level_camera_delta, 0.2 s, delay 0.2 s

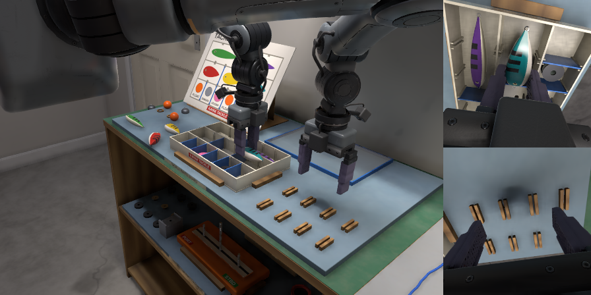R 222 412 683, 0 100 0, 63 0 -78, 93. L 68 431 858, 0 100 0, -78 0 -63, 32. Base. Camera 510, 0 45 89, 100 -1 0

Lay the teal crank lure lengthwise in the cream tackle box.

R500500500 L500530501500500500490 B500500500
